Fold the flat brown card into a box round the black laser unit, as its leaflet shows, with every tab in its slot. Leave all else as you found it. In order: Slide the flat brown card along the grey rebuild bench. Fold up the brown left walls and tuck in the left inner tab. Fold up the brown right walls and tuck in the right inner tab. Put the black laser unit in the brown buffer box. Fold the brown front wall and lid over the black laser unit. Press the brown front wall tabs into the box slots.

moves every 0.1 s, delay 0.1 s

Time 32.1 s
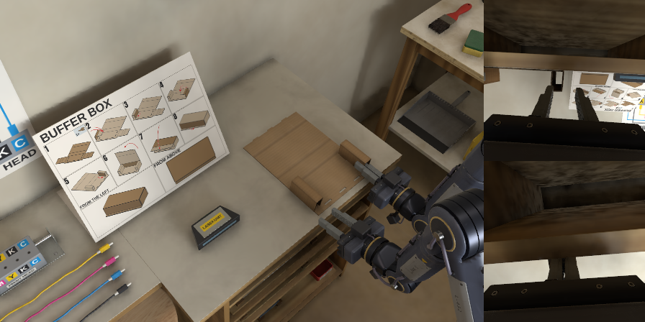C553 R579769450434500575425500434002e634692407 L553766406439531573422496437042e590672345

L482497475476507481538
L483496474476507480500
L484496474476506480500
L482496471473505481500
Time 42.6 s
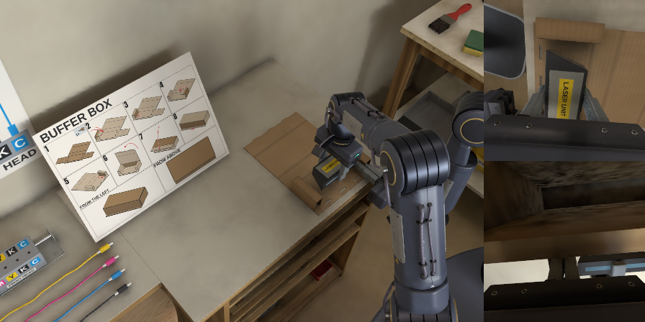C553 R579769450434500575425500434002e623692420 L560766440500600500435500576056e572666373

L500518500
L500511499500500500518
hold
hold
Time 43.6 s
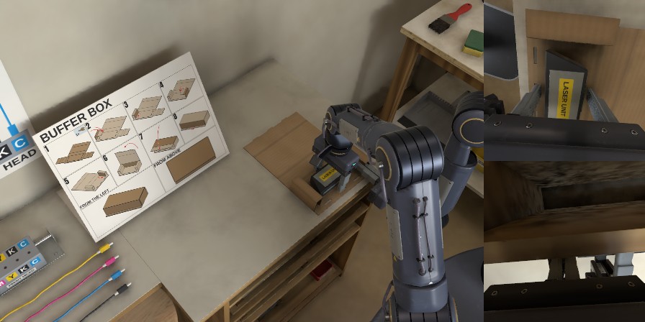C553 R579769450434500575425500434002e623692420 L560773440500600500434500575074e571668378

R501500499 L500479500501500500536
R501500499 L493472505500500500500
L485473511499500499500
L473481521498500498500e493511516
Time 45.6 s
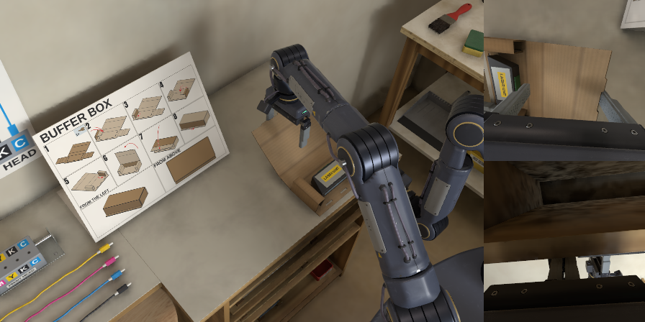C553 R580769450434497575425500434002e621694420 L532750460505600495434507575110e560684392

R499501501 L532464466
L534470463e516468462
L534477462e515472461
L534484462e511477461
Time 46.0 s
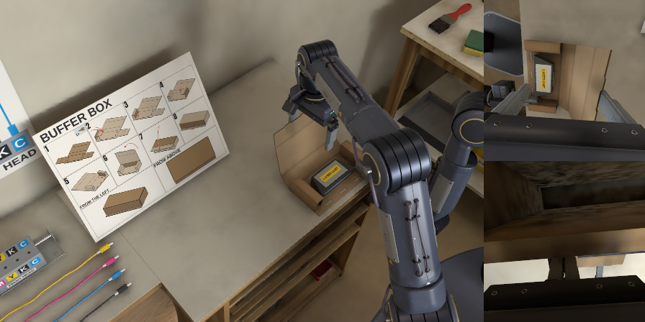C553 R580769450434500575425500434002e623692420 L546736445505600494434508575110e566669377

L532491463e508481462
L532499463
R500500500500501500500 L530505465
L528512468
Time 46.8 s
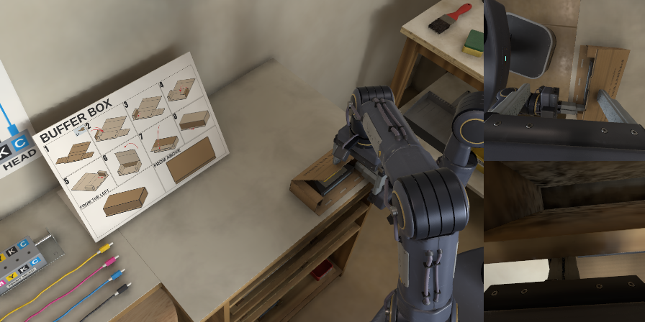C553 R579769450434500575425500434002e623692420 L570742418505600494435508575110e570658348

L512531486
L509529490
R500500500500500500512 L505524493
L503517496
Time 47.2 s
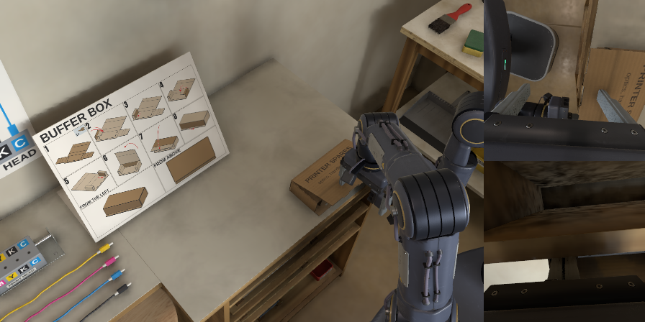C553 R579769450434500575425500434002e623692420 L574755413505600494435508575110e570658348

R499499499 L502509498
R499499499500501500500 L501504499
hold
R501499499 L501500499
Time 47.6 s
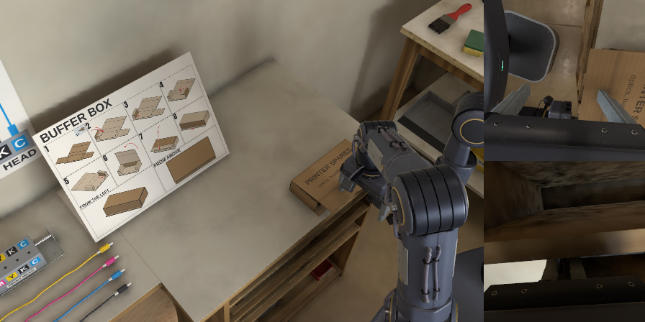C553 R579769450434500576424500434014e623692420 L575759412505600494435508575109e570658350

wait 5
L501501499
R502499500
hold
hold
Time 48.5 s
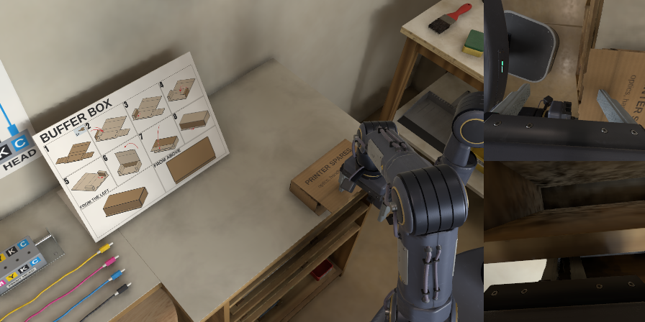C553 R579769450434501576424500434014e623692420 L575759412505600494435508575110e570658350

hold
R506500492
R514499484500500499500
R526498478499500494500
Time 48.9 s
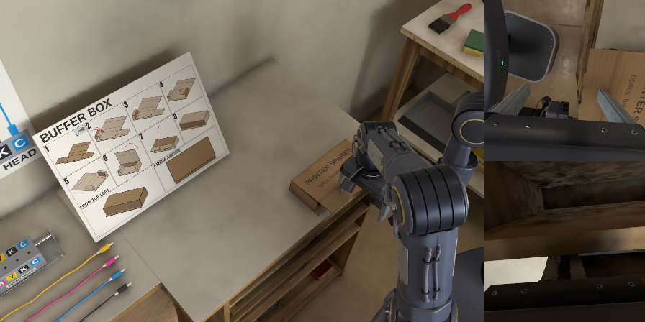C553 R581769448434501576424500434014e622692420 L575759412505600494435508575110e570658350

R536497478498499487540
R538494482497495479540
R536490489496492474540e552444480
R528488494495489474540
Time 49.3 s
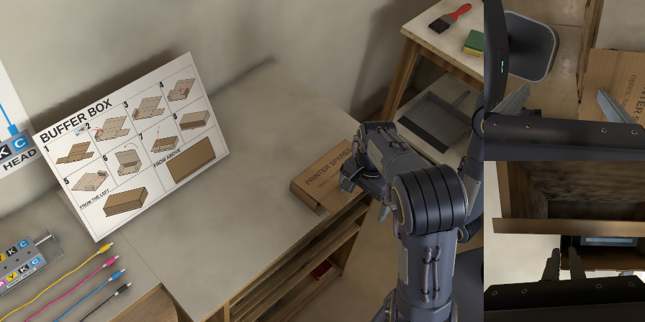C553 R595767440433519572430515430015e628683416 L575759412505600494435508575109e570658350

R513486499494486478540
R503484504493483480540
R501483504493482481540
R501482504493482481540
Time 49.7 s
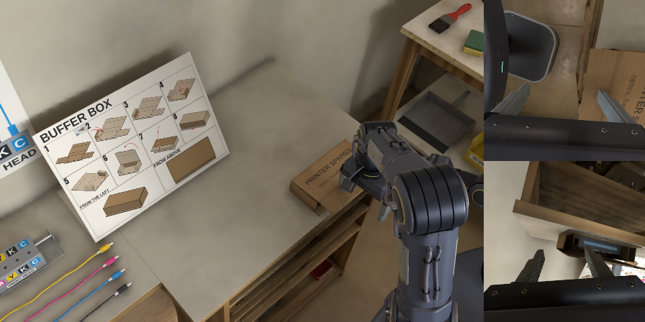C553 R600761440430547554454527416072e663661408 L575759412505600494435508575110e570658350

R501480505493482481530
R501480505492482481500
R498481507492482477500
R493484510493482472500
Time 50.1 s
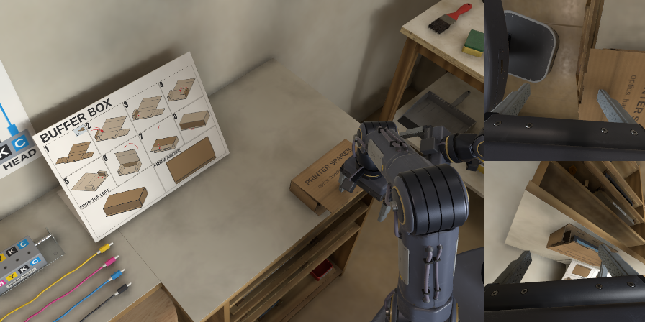C553 R600752443435570529486527405110e689658401 L575759412505600494434508575110e570658350

R484489511493481469500
R474497513493480468500
R468503513493479470500
R467505512492479473500
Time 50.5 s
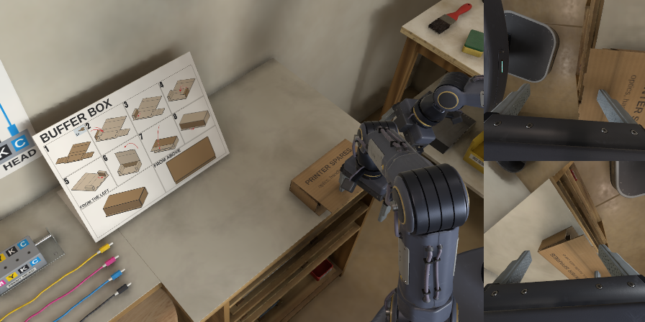C553 R591749449468595506524514404110e676659408 L575759412505600494434508575109e570658350

R470504512491480477500
R473503511490481479500 L500499499
R477506509490484483500
R480509507490486487500
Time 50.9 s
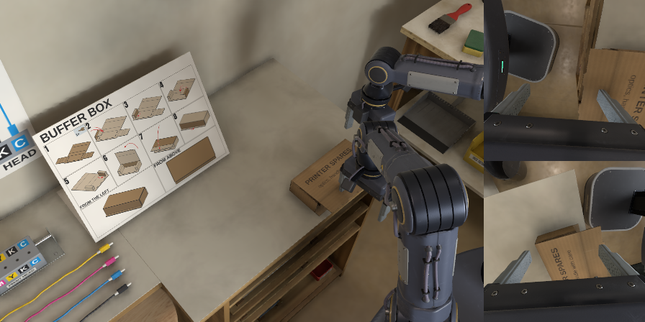C553 R578751454503599487553488416110e646674421 L575759412505600494435508575109e570658350

R482510506491486489500
R488518504493490493500
R496527501497496497500
R503523497
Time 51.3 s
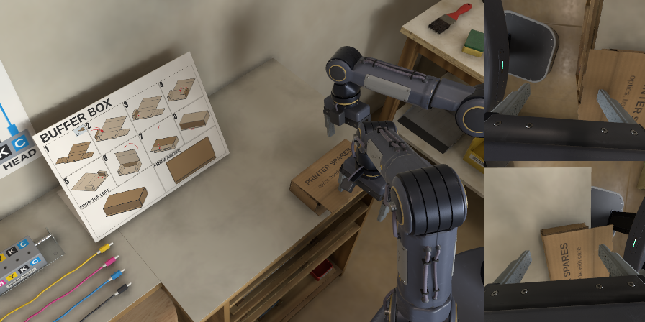C553 R572758456519595477563470428110e628693428 L574759412505600494435508575110e570658350

R507512492
R510504489502501501500
R511502488502501502500
R508504491504500504500
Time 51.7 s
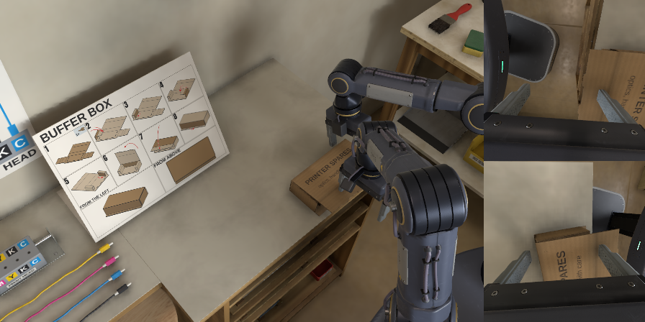C553 R575763453519596479563471428110e629691428 L574759412505600494435508575110e570658350

R504506496506500506500
R502507498508500507500
R502509499509500508500
R502512499509500508500 L499498502
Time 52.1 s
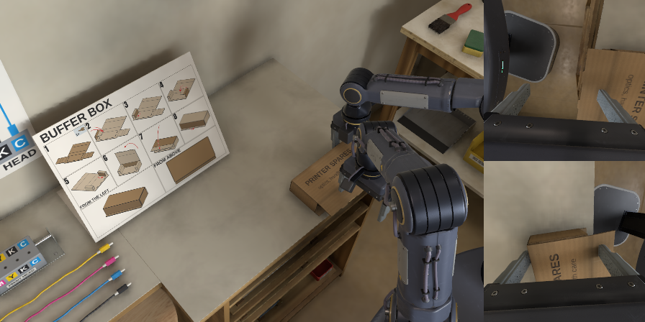C553 R576766451511599488565484425110e635683425 L574759412505600494435508575110e570658350

R501517499508500507500 L495497506
R501520500507500506500 L491498510
R501518500506500505500 L489499512
R501514499504500503500 L492501510
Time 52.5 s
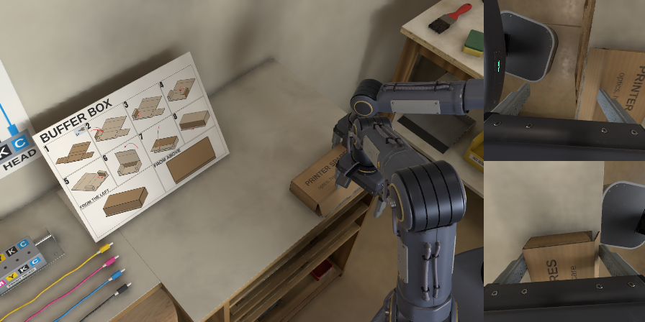C553 R576770451502600497565497425110e639679423 L572759415506600494435508575110e570658352

R501512499 L496502506
L499501502
R501502500499500499500 L500500500
R501500500498500498500
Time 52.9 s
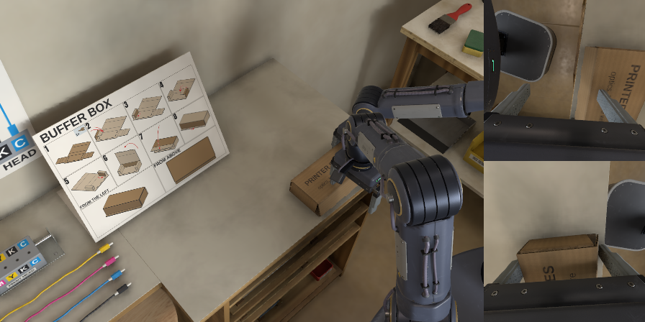C553 R576773451500600499566499425110e639678422 L570759417506600494435508575110e570659355

R501497500498500498496
R501497500499500498500
R500497500
R500498500500500500496
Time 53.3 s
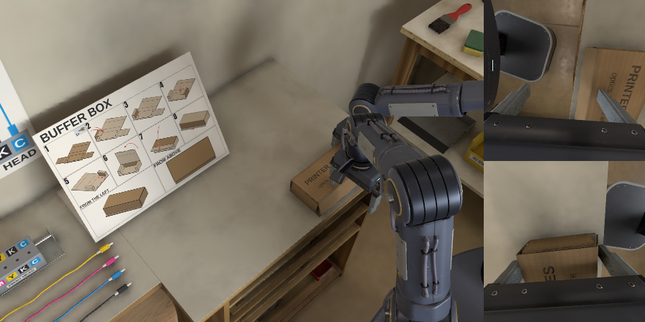C553 R576773451504600496566495425107e638680423 L570760417506600494435508575110e570659355

R500499500500500501496
hold
R500499499500500500496
hold
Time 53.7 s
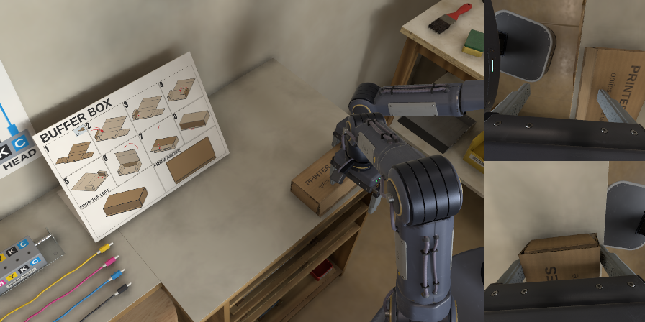C553 R576773452503600496566495425100e638680423 L570760417506600494435508575110e570659355

R501499499500500500496
hold
R501499500501500500497
hold
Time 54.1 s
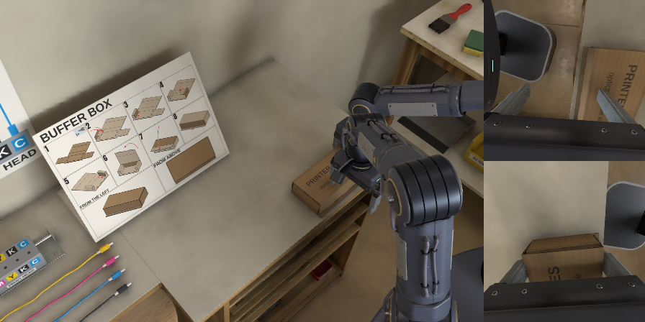C553 R576773451503600496566495425096e638680423 L570760417506600494435508575110e570659355

hold
R501499500500500501496 L501501499
R501500500501500502509 L502503498
L502504498
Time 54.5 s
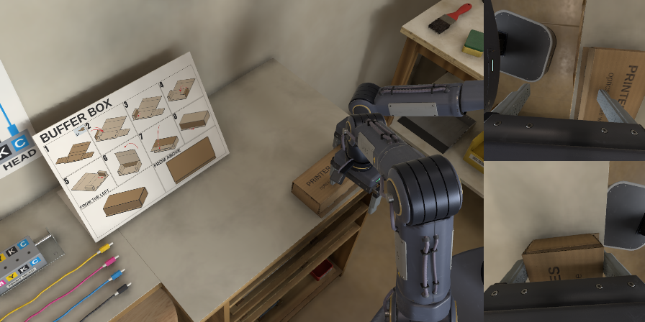C553 R576773452503600496566496425096e638680423 L570760417506600494435508575110e570659355

R500499499501500500490 L501504499
R500498499501500500500 L501504499
R500498499500500500509 L501505499
hold
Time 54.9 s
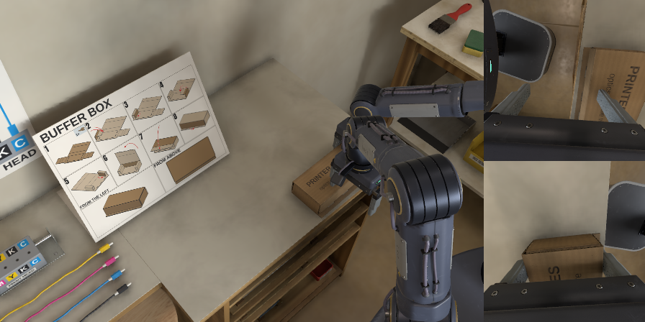C553 R576773452502600498566497425095e639679423 L570761417505600494434507575109e570659355

L501504499
L501504498
hold
R501498499
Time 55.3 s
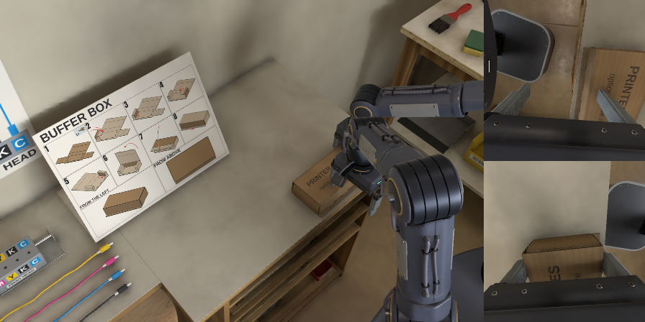C553 R576773452502600498566497425096e639679423 L570761417504600495434506575109e570659355

hold
R501499499 L501499499500500500500
hold
hold
hold
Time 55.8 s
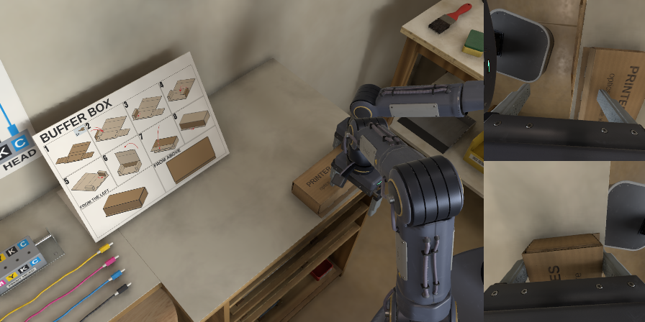C553 R576773452502600497566497425096e639679423 L570761417504600496434506575109e570659354

hold
R501499500500500500511
hold
hold
hold
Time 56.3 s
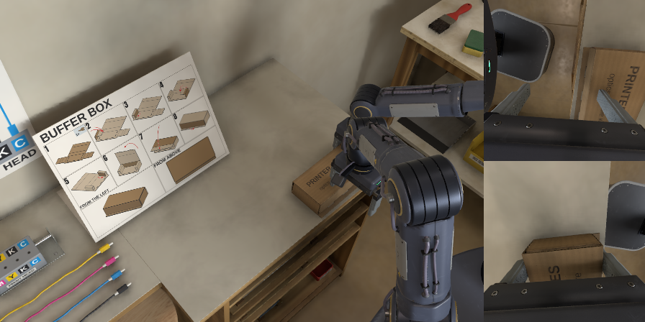C553 R576773452502600497566497425103e639679423 L570761417504600495434506575110e570659355

R500499499500500500503
R500491499 L500493500
R501480499 L500485499
R503469499 L498477490
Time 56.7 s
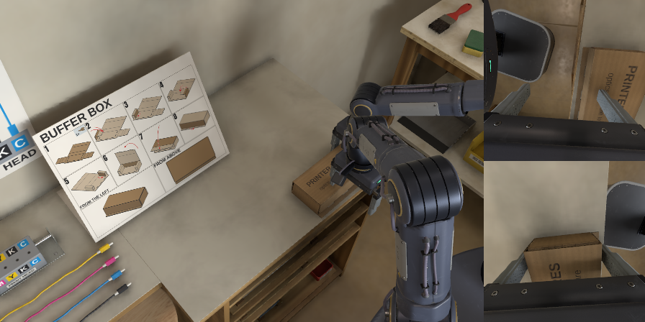C553 R576771452502600497566497425110e639679423 L570759417504600495434506575110e570659354

R506464499 L494474480
R519464497 L489474469
R535470495 L487476461
R545475494 L486477457
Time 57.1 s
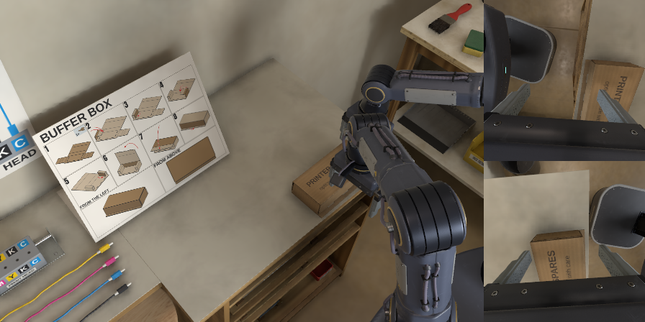C553 R582756451502600498566497425110e645673420 L566749407504600496434506575110e567657341

R549476495 L485477456
R548477495 L487481463
R547477495 L490485471
R541480495 L495491483
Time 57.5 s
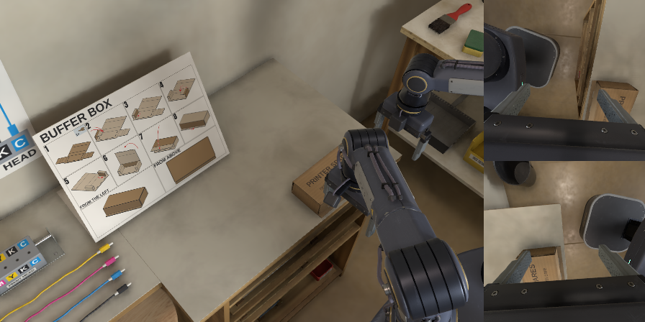C553 R602746449502600498566497425110e664664415 L560740391505600496434506575110e563660320

R533484496 L499497493
R519492498
hold
R501499499
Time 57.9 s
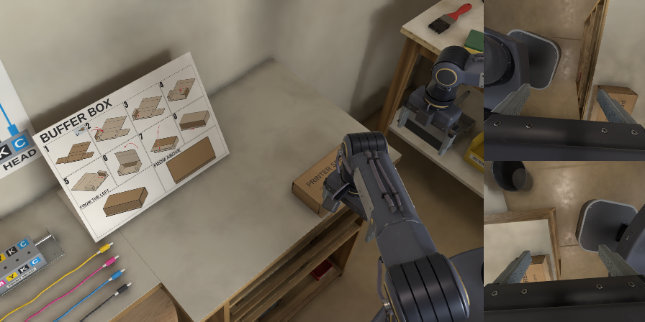C553 R613741448502600498566497425110e676660410 L559739388504600495434506575110e562661315

hold
hold
hold
hold
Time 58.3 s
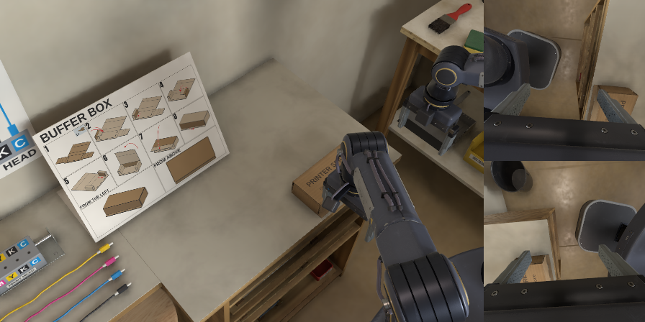C553 R613741447502600497566497425110e676660410 L559739388504600495434506575110e562661315

hold
hold
hold
hold
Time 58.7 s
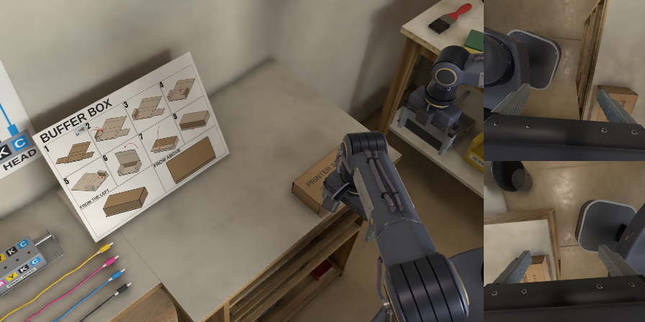C553 R613741447502600497566497425110e676660410 L559739388504600495434506575110e562661315

hold
hold
hold
hold
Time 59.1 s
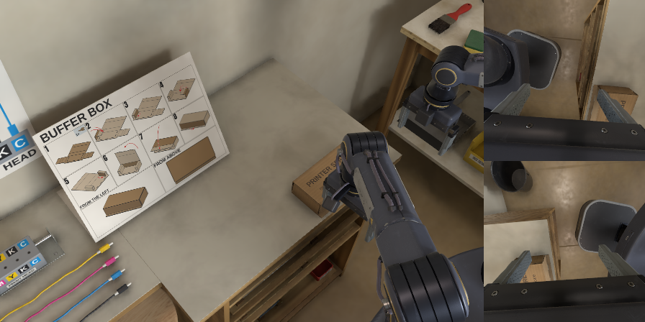C553 R613741447502600497566497425110e676660410 L559739388504600495434506575110e562661315

done
